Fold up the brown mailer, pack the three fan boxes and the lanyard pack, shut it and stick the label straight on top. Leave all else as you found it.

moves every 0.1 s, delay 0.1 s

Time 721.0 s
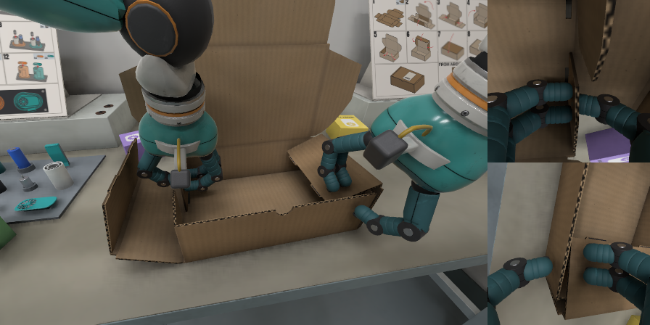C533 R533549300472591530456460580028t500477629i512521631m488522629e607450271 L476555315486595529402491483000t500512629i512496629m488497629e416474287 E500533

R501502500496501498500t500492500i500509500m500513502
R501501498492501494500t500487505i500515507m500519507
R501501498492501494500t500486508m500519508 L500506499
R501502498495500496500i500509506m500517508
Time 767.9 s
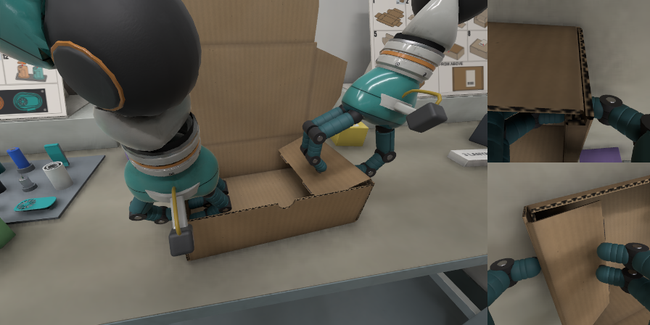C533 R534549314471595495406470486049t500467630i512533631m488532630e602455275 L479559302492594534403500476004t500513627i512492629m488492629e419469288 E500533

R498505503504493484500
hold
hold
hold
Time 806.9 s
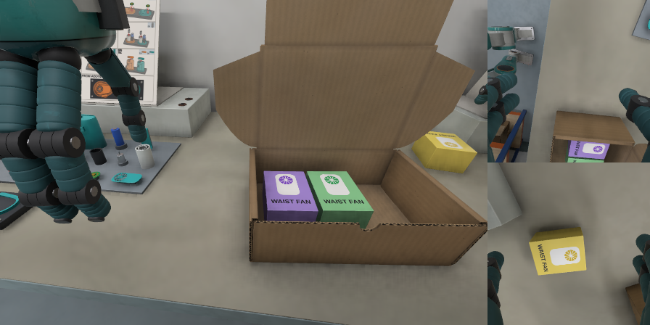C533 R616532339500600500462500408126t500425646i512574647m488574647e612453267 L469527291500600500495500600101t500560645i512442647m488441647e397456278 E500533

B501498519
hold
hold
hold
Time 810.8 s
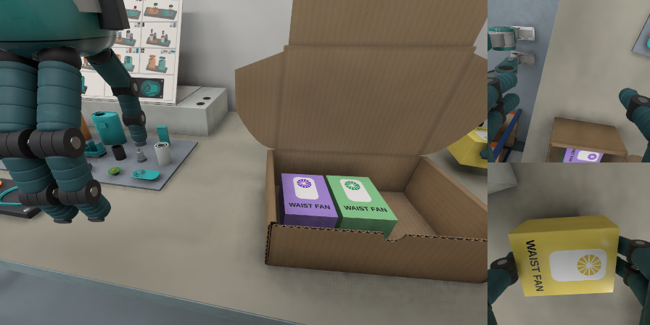C534 R617545339500600500462500408083t500447645i512547647m488548647e611462269 L469527291500600500495500600101t500560645i512442647m488441647e397456278 E500533

R497460471500498501500i500497500
R495474455500496500500t500504501
R493489443499495500500t500507500i500496500
R491497437499495500500t500509500i500495500m500495500
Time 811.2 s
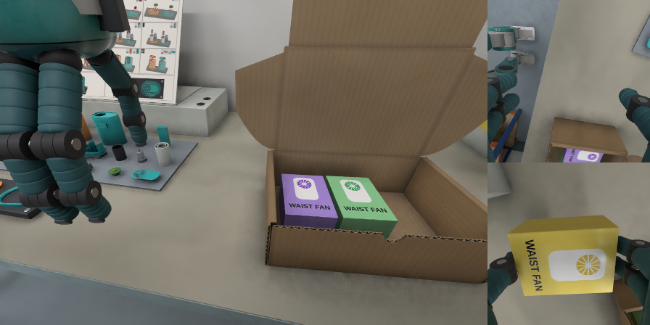C534 R615531325500600501466501406084t500446646i512547647m488548647e620448257 L469528291500600500495500600101t500560645i512442647m488441647e397456278 E500533

R489500436499494501500t500510500i500494500m500494500
R479500445499494501500t500510500m500493500e517492460
R463500459499494500500t500509500e507493479
R448500477499493500500t500508500e497495503
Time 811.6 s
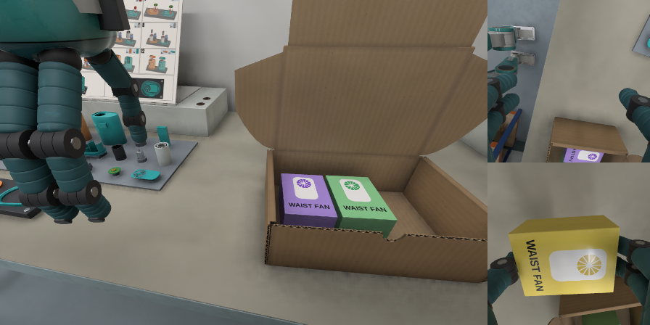C533 R610530302500600501473501404083t500447646i512548647m488548647e630443236 L469528291500600500495500600101t500560645i512442647m488441647e397456278 E500533

R440500495499494500500e488494524
R437501506499494500500
R436502509499494501500t500507500m500494500
R436502508500495501500
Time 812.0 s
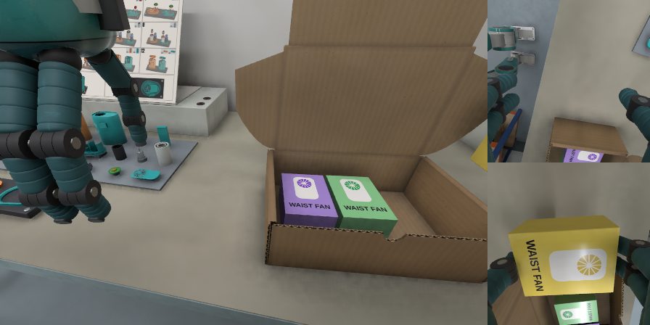C533 R585531298501600500482500402083t500447645i512548647m488548647e626441244 L469528291500600500495500600101t500560645i512442647m488441647e397456278 E500533

R437506507500495500500i500495500e466499544
R451507506500496500500e470499535
R476503504500498501500
hold
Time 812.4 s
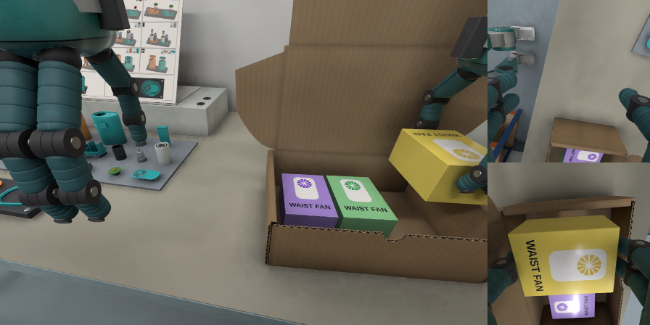C534 R559533301501600500489500401083t500447645i512548647m488548647e613440261 L469528291500600500495500600101t500560645i512442647m488441647e397456278 E500533

hold
hold
hold
hold
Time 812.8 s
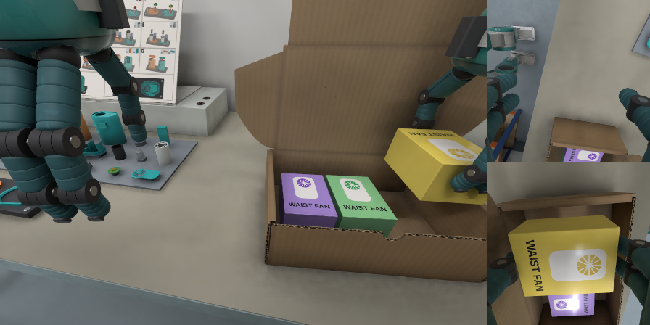C533 R559533302500600500489500401083t500447645i512548647m488548647e613441262 L469527291500600500495500600101t500560645i512442647m488441647e397456278 E500533

R500501500
R501501500
hold
hold
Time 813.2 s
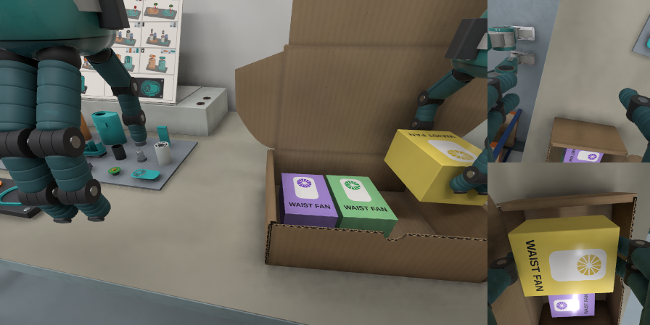C534 R559533302500600500489500401083t500447645i512548647m488548647e613441262 L469527291500600500495500600101t500560645i512442647m488441647e397456278 E500533

hold
R499512500
R499526500
R499533500
R500532500
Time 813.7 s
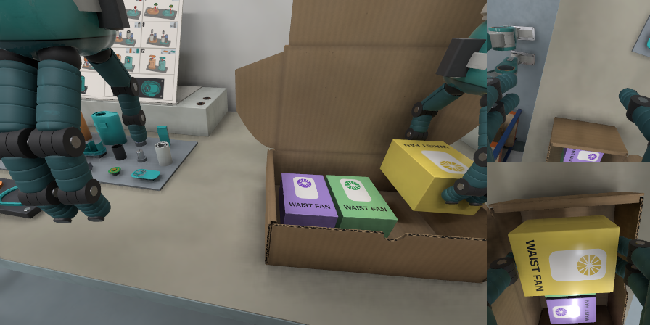C533 R559539302500600500489500401083t500447645i512548647m488548647e612444264 L469527291500600500495500600101t500560645i512442647m488441647e397456278 E500533

R498528500e493512510
R497522500
R497517501
R497514500
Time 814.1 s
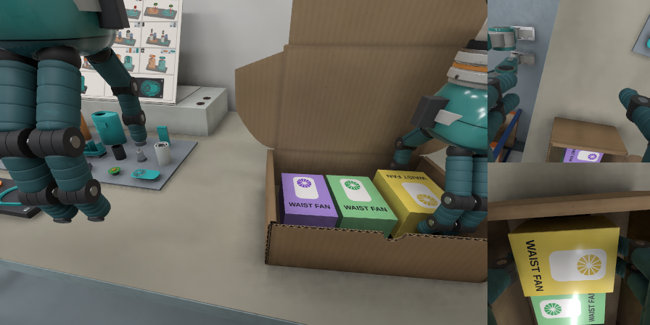C534 R558550302500600500489500401083t500447645i512548647m488548647e609449268 L469527291500600500495500600101t500560645i512442647m488441647e397456278 E500533

R498507500
hold
hold
hold
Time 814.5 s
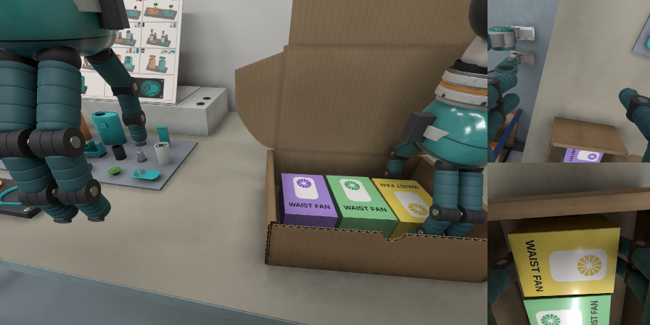C533 R557554302500600500489500401083t500447645i512548647m488548647e609452270 L469527291500600500495500600101t500560645i512442647m488441647e397456278 E500533

R500502500t500505501i500496500m500496500
Rt500502500i500499500m500499500
Rt500499500i500501500m500501500
Rt500498500i500502500m500502500
Rt500497500i500503500m500503500
Rt500496500i500504500m500504500
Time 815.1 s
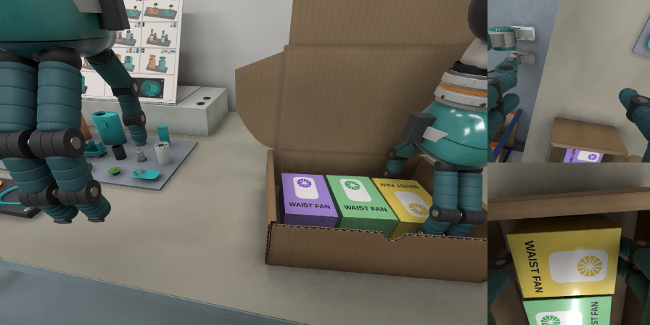C533 R557555302500600500489500401086t500446645i512549646m488549647e609452270 L469527291500600500495500600101t500560645i512442647m488441647e397456278 E500533

Rt500496500i500507500m500507500
hold
Rt500499500
hold
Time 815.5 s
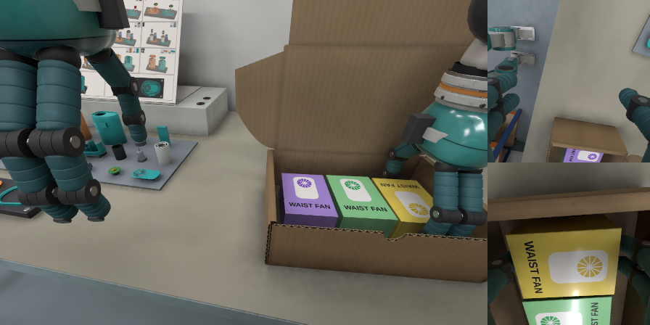C534 R557555302500600500489500401095t500442645i512554647m488554647e609452270 L469527291500600500495500600101t500560645i512442647m488441647e397456278 E500533

Rt500501500
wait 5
R500498500
R500490500
R500480500
R500469500
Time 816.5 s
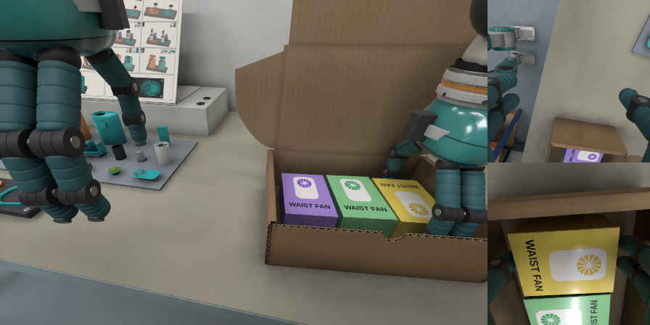C534 R557554302500600500489500401097t500442645i512556647m488557647e609451269 L469527291500600500495500600101t500560645i512442647m488441647e397456278 E500533

R500461499
R500457500e505476487
R499459500
R500474500
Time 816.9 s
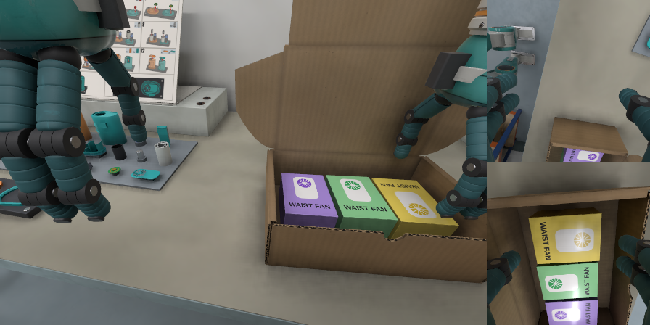C534 R557540302500600500489500401097t500442645i512556647m488557647e611443264 L469527291500600500495500600101t500560645i512442647m488441647e397456278 E500533

hold
R500500500
hold
R504499499500502500500t500505500i500496500m500496500
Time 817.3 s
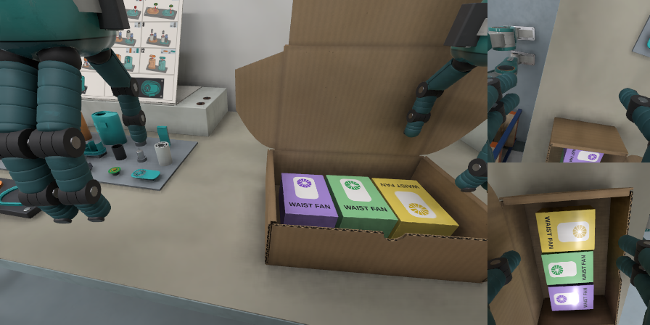C534 R557531302500600500489500401097t500442645i512556647m488557647e612440262 L469527291500600500495500600101t500560645i512442647m488441647e397456278 E500533

R526499496500516500500t500512500i500488500m500488500
R550498491500532500500i500488500m500488500
R561498488500539500500t500508500i500488500m500488500e532499457
R561499488500540500500t500505500i500495500m500495500
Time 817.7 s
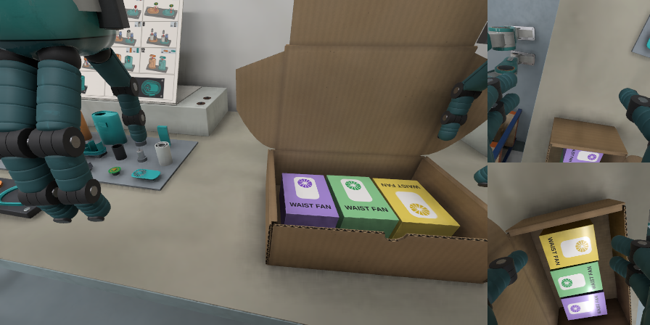C534 R568530300500600500466500406079t500451645i512547647m488548647e619440255 L469527291500600500495500600101t500560645i512442647m488441647e397456278 E500533

R556499491500540500500t500504500i500495500m500495500
R552500493499540500500t500505500i500495500m500495500
R547500495499540500500t500498500i500496500m500496500
R542501496500540499500t500511499i500487499m500487499
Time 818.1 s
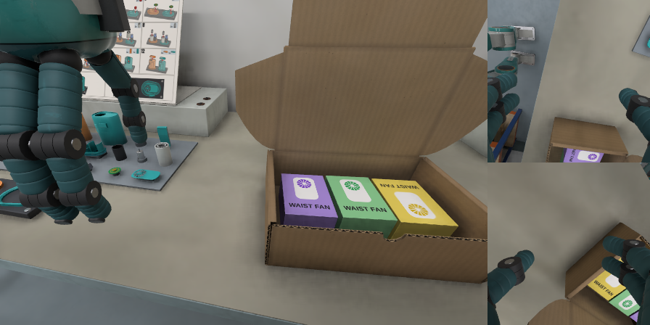C533 R590530296499600500423500436068t500456645i512541647m488542647e629441237 L469528291500600500495500600101t500560645i512442647m488441647e397456278 E500533

R539501497500540499500t500504500i500497500m500497500
R539501497500540500500t500516498i500490499m500490499
R540501497500540500500t500498500i500505500m500505500
R540501497500540500500
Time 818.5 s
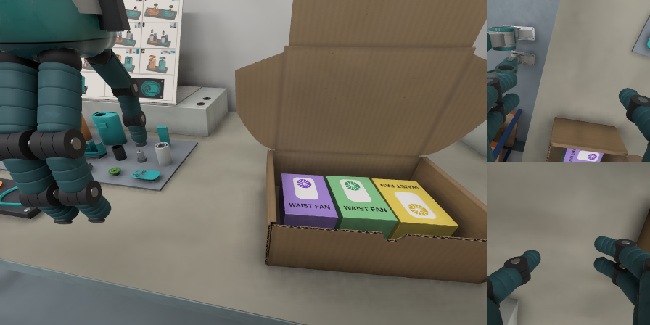C533 R608530294500600500400500490053t500463645i512533646m488533646e633443228 L469528291500600500495500600101t500560645i512442647m488441647e397456278 E500533

R540501497500540500500t500493501
R540501497500539500500
R539501497499539500500
R539501498500540500500
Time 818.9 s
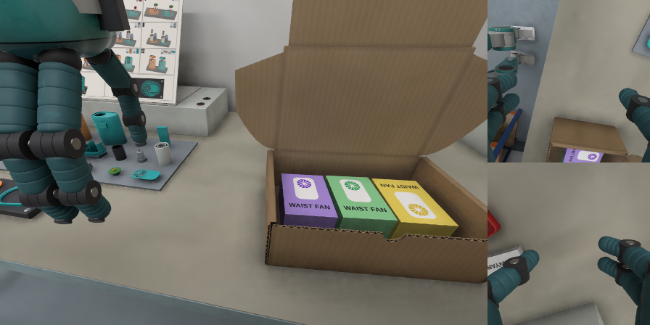C534 R627531292500600500416500554059t500461645i512537646m488537646e634444223 L469528291500600500495500600101t500560645i512442647m488441647e397456278 E500533

R541503498500540500500e499500500
R542505498500540500500e499499504
R543509498500540499500
R545514497500540499500
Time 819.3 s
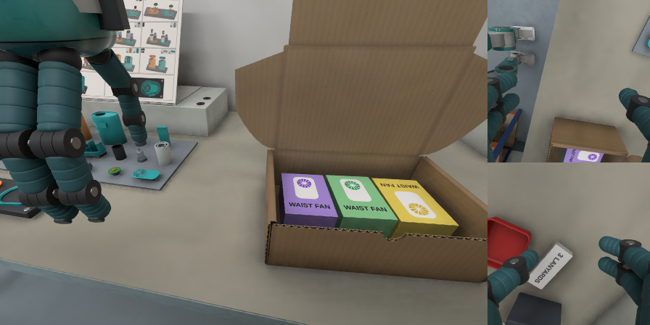C533 R643531291499600500455500589060t500461645i512538646m488538646e635444223 L469527291500600500495500600101t500560645i512442647m488441647e397456278 E500533

R546518497500539500500
R543517498500536500500
R528511499500523499500
R510504500500508499500
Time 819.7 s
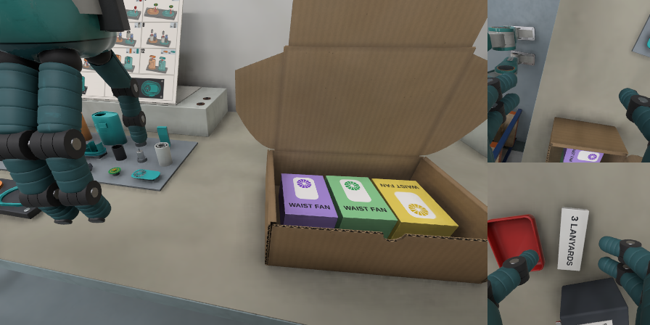C534 R662538289499600500512500599060t500461645i512538646m488538646e634448229 L469528291500600500495500600101t500560645i512442647m488441647e397456278 E500533

hold
hold
hold
hold
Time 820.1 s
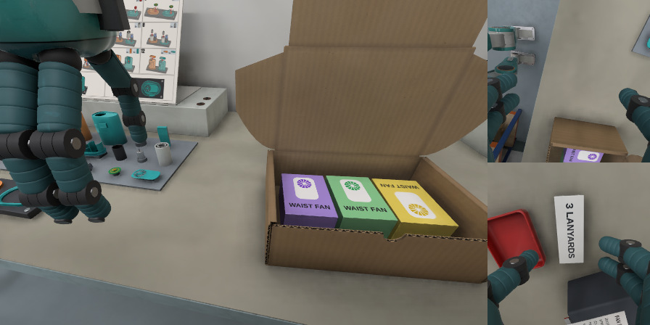C533 R667540289500600500526500597060t500461645i512538646m488538646e634449230 L469528291500600500495500600101t500560645i512442647m488441647e397456278 E500533

R498513502500500500500t500503500i500498500m500498500
R496526504500501500500t500510499i500493500m500493500
R496530504t500504500i500497500m500497500
R497527503t500499500i500500501m500500501
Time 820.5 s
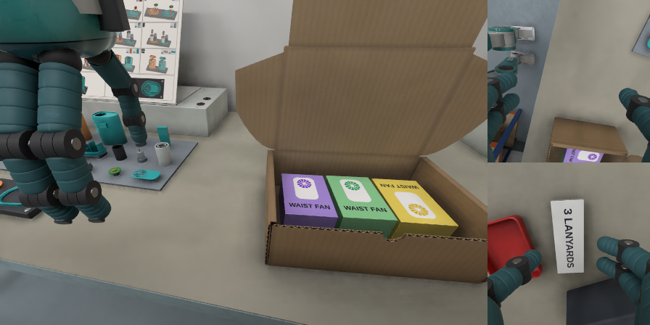C533 R666547290500600499527501596051t500466645i512534646m488534646e633451233 L469528291500600500495500600101t500560645i512442647m488441647e397456278 E500533

R498524501i500502500m500502500
R499521500i500502500
R500519500m500501500
R500519500
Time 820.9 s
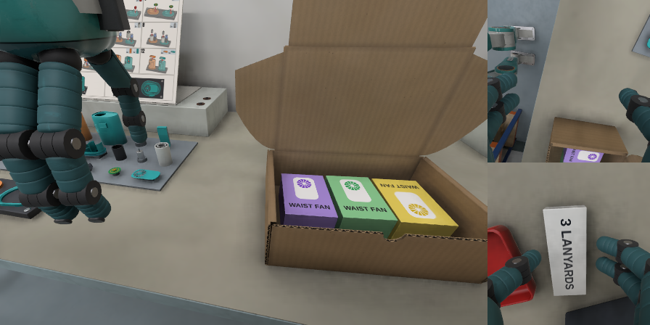C533 R665557291500600500527500596055t500463645i512536646m488535646e633456237 L469528291500600500495500600101t500560645i512442647m488441647e397456278 E500533

R500512500
hold
hold
hold
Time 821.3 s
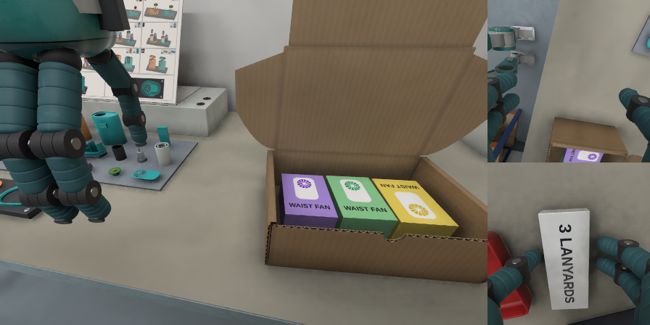C534 R665561291500600500527500596055t500463645i512536646m488536647e632459239 L469528291500600500495500600101t500560645i512442647m488441647e397456278 E500533

hold
Rt500508500i500492500m500492500
Rt500502500i500498500m500498500
Rt500508499i500494499m500493499
Rt500514497i500489498m500488498
Rt500518495i500486497m500485497
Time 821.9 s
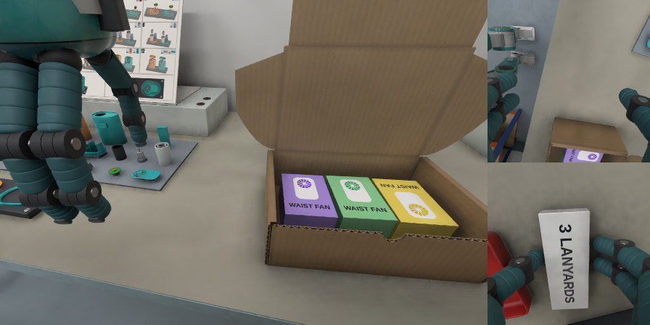C534 R665561291500600500527500596048t500467645i512532646m488533647e632459239 L469528291500600500495500600101t500560645i512442647m488441647e397456278 E500533

Rt500515496i500487498m500487498
Rt500516495i500487497m500487497
Rt500516496
hold
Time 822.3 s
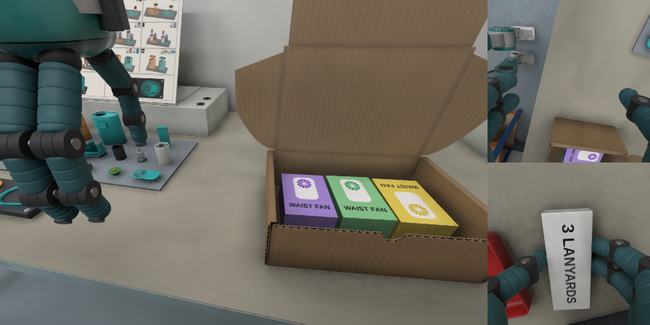C534 R665561291500600500527500596036t500473644i512527646m488527646e632459239 L469528291500600500495500600101t500560645i512442647m488441647e397456278 E500533

Ri500487497
hold
hold
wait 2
R500494500
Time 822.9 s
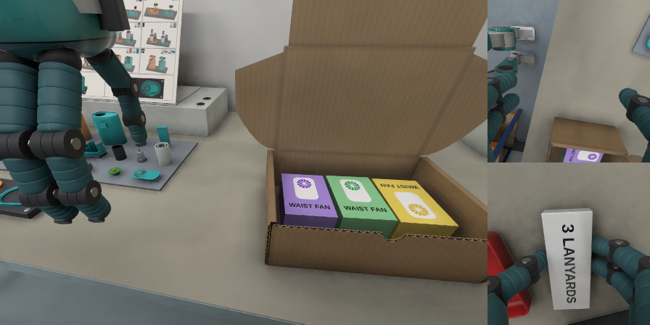C534 R665561291500600500527500596036t500474645i512527646m488527646e632459239 L469528291500600500495500600101t500560645i512442647m488441647e397456278 E500533

R500482500
R500466500
R498453500
R488451501
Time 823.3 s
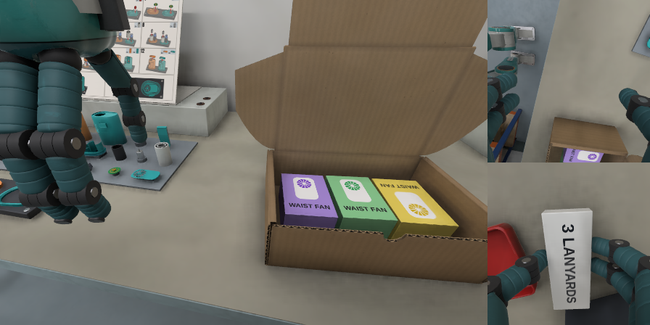C534 R665550291500600500527500596036t500474645i512527646m488527646e633455236 L469528291500600500495500600101t500560645i512442647m488441647e397456278 E500533

R470458502500499500500
R452471504500498500500
R440486506499498501500e499489491
R435496507499498501500e497492501 Le500501500
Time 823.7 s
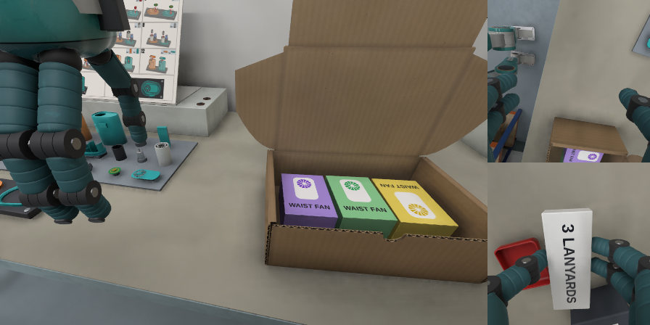C533 R653535292501600501525499597036t500474645i512527646m488527646e634447226 L469528291500600500495500600101t500560645i512442647m488441647e397456278 E500533

R434500506500497500500e497495506
R432503505499497500500e495497512
R432497507500498501500
R433499506500498501500
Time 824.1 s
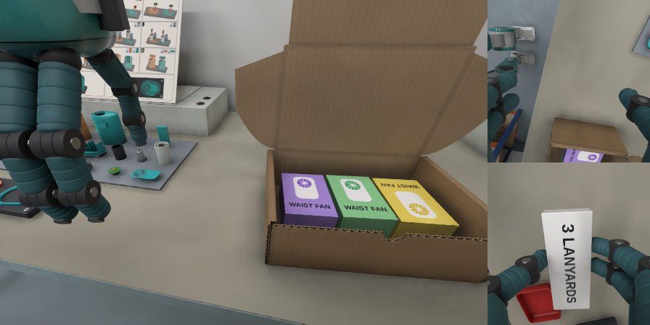C534 R625534295501600500521500598036t500474645i512527646m488527646e633444228 L469528291500600500495500600101t500560645i512442647m488441647e397457278 E500533

R433500506500497501500
R433500506500497501500e484492533
R433500506499498501500
R434500506500498500500
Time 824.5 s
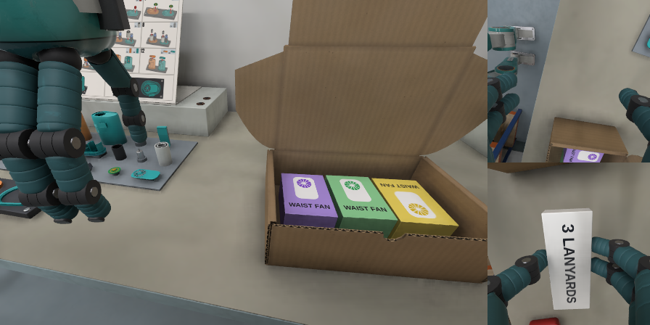C534 R592534298500600500517500599036t500474645i512527646m488527646e628441240 L469527291500600500495500600101t500560645i512442647m488441647e397456278 E500533

R434500506500497500500
R438501505
R443503505500498501500e467497536
R448504506500498501500
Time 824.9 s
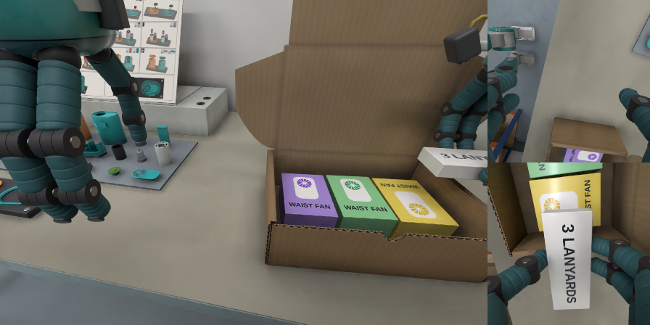C534 R565534301501600500514500599036t500474645i512527646m488527646e617440257 L469527291500600500495500600101t500560645i512442647m488441647e397456278 E500533

R453505506500498500500
R456508505
R456507506500499501500
R466505505500499501500e474502518
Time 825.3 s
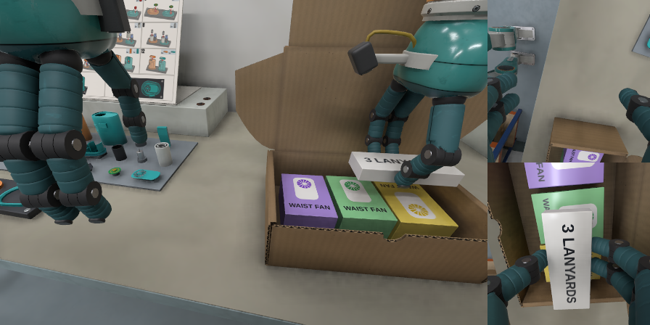C534 R547537303501600500512500599036t500474645i512527646m488527646e602441271 L469528291500600500495500600101t500560645i512442647m488441647e397457278 E500533

R484503502
hold
hold
hold
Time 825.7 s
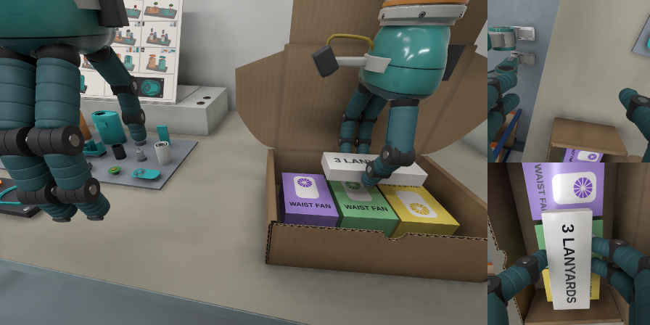C534 R538538305500600500511500599036t500474645i512527646m488527646e595441276 L469527291500600500495500600101t500560645i512442647m488441647e397456278 E500533

hold
R500511500
R500522500
R500524500
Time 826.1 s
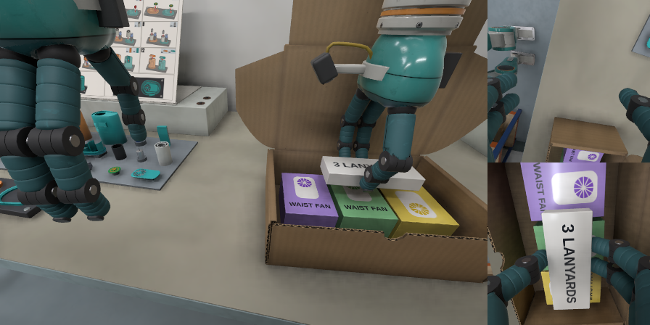C534 R538540305500600500511500599036t500474645i512527646m488527646e595442276 L469527291500600500495500600101t500560645i512442647m488441647e397456278 E500533

R500517500
R500509500
hold
hold
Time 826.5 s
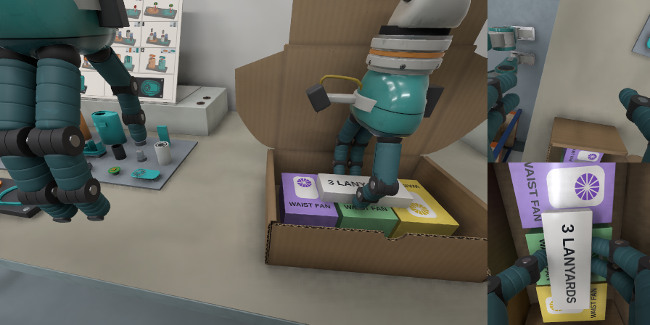C534 R538547305500600500511500599036t500474645i512527646m488527646e594447278 L469527291500600500495500600101t500560645i512442647m488441647e397456278 E500533

hold
Rt500508498i500493499m500494499 L492496505500501500500t500488500i500508500m500508500
Rt500500501i500499500m500500501 L484492509t500485500i500511500m500512500
Rt500499500i500501500m500502500 L481490511500501500500i500511500m500512500
Rt500498500i500503500m500503500 L482490511500502500500i500511500m500512500
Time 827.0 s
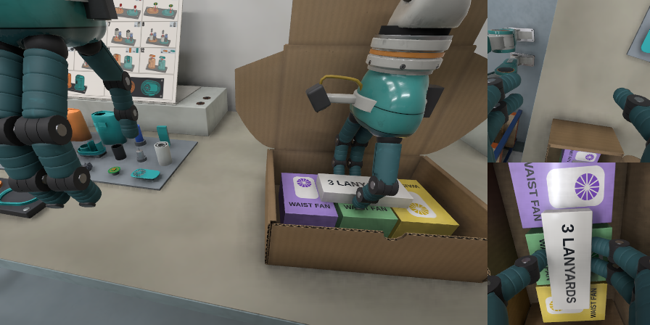C534 R538547305500600500511500599037t500473645i512527646m488527646e594446278 L466525293500600500496500600086t500551646i512447647m488448647e394455276 E500533

Rt500497500i500504500m500504500 L482490512500502500500i500512500m500512500
R501499500t500493500i500507500m500507500 L481490512500502500500t500498500i500512500m500512500
R501488500t500492500i500507500m500508500 L481490511t500495500i500512500m500512500
R500473500500499500500t500494500 L481490511500501500500t500492500i500511500m500510500
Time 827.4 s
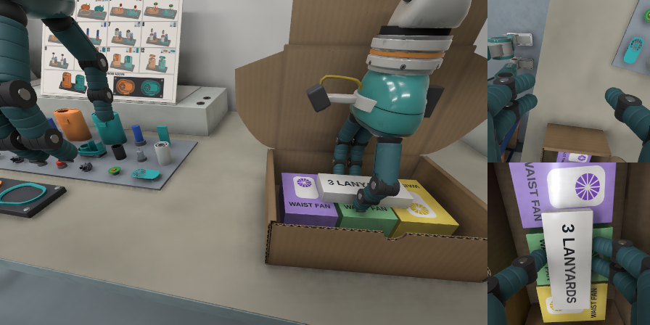C533 R538547304500600500511500599045t500469645i512531646m488531646e594446278 L458521298500600500499500600067t500545646i512461647m488462647e389453272 E500533

R499458499501493500500t500498500i500501500m500502500e505476488 L482490511500502500500t500489500i500505500m500505500e492492490
R499453499500486500500e506474487 L482490511t500488500i500505500m500504500
R498463498500475500500e505483490 L482490511500502500500t500497499i500504499m500504499
R498479497499465500500e504494495 L482493510t500488497i500512497m500512497
